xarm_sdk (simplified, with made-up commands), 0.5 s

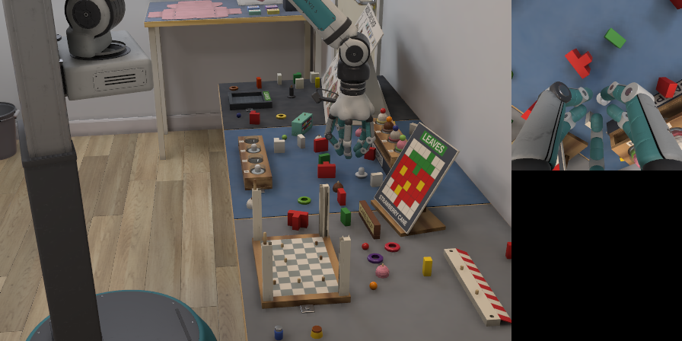R 604 -279 75, -1 1 -100, 95 -30 -1, 29, tips 0 -23 147, 22 -7 147, 14 18 147, -13 18 147, -22 -7 147. Base. Camera -126 -1696 756, 29 86 -42, 94 -33 -3
arm.set_servo_cartesian([604.0, -278.8, 74.8, -179.5, -0.2, 72.6])
arm.set_gripper_position(157)
arm.move_thumb(0.0, -22.6, 146.8)
arm.move_index(21.9, -7.4, 146.8)
arm.move_middle(13.6, 18.3, 146.9)
arm.move_ring(-13.1, 18.2, 146.8)
arm.move_little(-21.9, -7.3, 146.6)
base.move(0.0, 0.0, 0.0)

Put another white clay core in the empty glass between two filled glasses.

arm.set_servo_cartesian([630.5, -293.4, 71.7, -179.9, 0.0, 76.1])
arm.set_gripper_position(156)
arm.move_thumb(0.0, -22.5, 146.8)
arm.move_index(22.3, -7.0, 147.0)
arm.move_middle(13.4, 18.3, 146.9)
arm.move_ring(-13.0, 18.1, 146.9)
arm.move_little(-21.7, -7.3, 146.6)
base.move(0.0, -0.3, 0.0)
